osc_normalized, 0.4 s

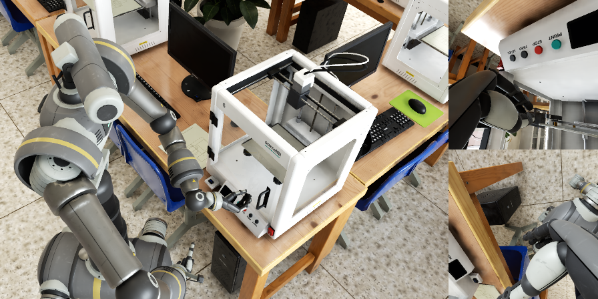R 366 -99 122, 16 98 -9, -2 -9 -100, 81, tips 13 -10 103, 17 87 105, 3 89 106, -10 90 102, -23 88 86. L 526 131 180, 70 71 13, -54 39 75, 3, tips 12 -31 104, 18 -47 106, 4 -47 105, -10 -47 102, -23 -49 92. Camera 437 -799 1472, 0 66 -75, 99 9 8

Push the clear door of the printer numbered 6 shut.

[0.000, 0.000, 0.000, 0.000, 0.000, 0.000, -1.00, 0.000, 0.000, 0.000, 0.000, 0.000, 0.000, 0.000, 0.000, 0.000, 0.000, 0.000, 0.000, 0.000, 0.000, 0.000, 0.095, 0.080, 0.000, -0.002, -0.011, 0.057, 0.92, 0.000, 0.000, 0.000, 0.000, 0.000, 0.000, 0.000, 0.000, 0.000, 0.000, 0.000, 0.000, 0.000, 0.000, 0.000]
